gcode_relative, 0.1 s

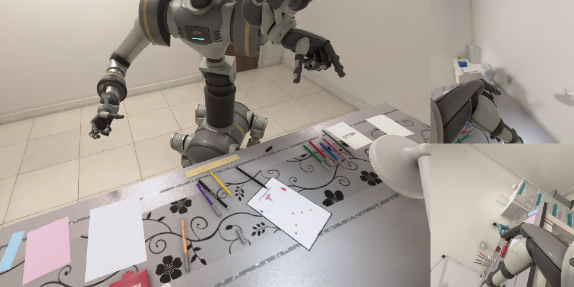R 579 -179 169, 29 94 17, 95 -27 -13, 81, tips 13 -9 104, 20 84 106, 5 88 105, -9 33 56, -18 33 51. L 497 400 394, 64 40 -66, 49 -87 -5, 58, tips 13 9 104, 13 -87 104, 5 -37 62, -9 -34 56, -18 -33 50. Camera 981 363 605, -68 -28 -67, -37 93 -2

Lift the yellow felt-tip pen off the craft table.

T1 G91 G1 X0.7 Y10.5 Z-1.6 A1.8 B4.6 C1.0 S65.2
T1 M100 (thumb) 0.1 3.3 -0.1
T1 M100 (index) 0.0 -1.6 -0.1
T1 M100 (middle) 0.0 -3.7 0.0
T2 G91 G1 X4.2 Y-4.9 Z-2.5 A-5.1 B-0.7 C1.4 S45.6
T2 M100 (thumb) 0.1 -3.2 -3.1
T2 M100 (index) 0.0 3.5 -3.5
